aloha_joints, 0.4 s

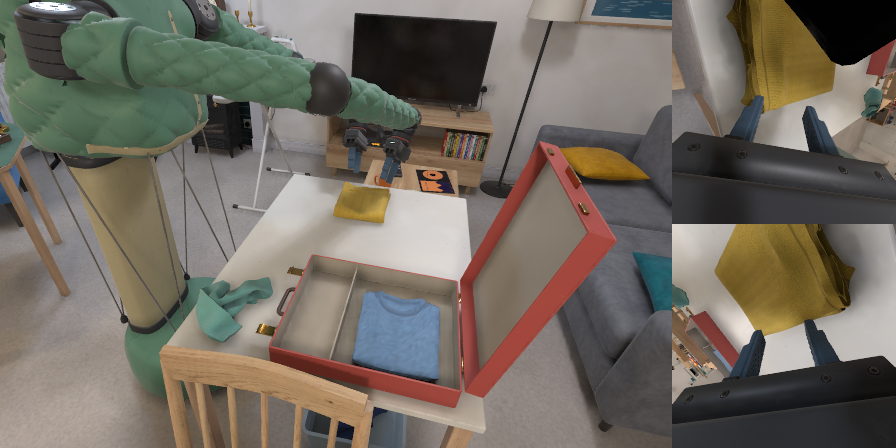R joints 83 -11 -112 60 94 -104 -87, 741 215 88, -19 -56 -81, 30 75 -59, 50. L joints 32 65 -52 117 90 -55 25, 619 262 88, 7 -63 -77, -22 -77 60, 50. Torso joints 752. Base. Camera 815 -924 668, -17 81 -57, 97 23 3
[0.561, 1.132, -0.915, 2.049, 1.576, -0.965, 0.436, 0.46, 1.452, -0.193, -1.959, 1.050, 1.648, -1.818, -1.522, 0.46, 0.752, 0.000, 0.000, 0.000]

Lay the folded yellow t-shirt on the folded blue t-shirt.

[0.622, 1.097, -0.941, 2.032, 1.515, -1.075, 0.336, 0.46, 1.470, -0.072, -1.918, 1.198, 1.651, -1.695, -1.304, 0.46, 0.753, 0.000, 0.000, 0.000]
